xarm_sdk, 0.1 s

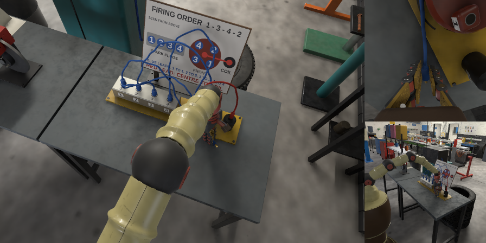R 785 -89 47, -5 -21 -98, 93 -36 3, 15. Base. Camera 323 -82 993, 46 13 -88, 39 -92 7
arm.set_servo_cartesian([785.2, -89.2, 47.5, 178.3, 12.4, 68.5])
arm.set_gripper_position(99)
base.move(0.0, 0.0, 0.0)

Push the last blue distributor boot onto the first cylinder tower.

arm.set_servo_cartesian([782.2, -84.4, 78.5, 173.6, 12.3, 65.1])
arm.set_gripper_position(3)
base.move(0.1, 0.0, 0.0)
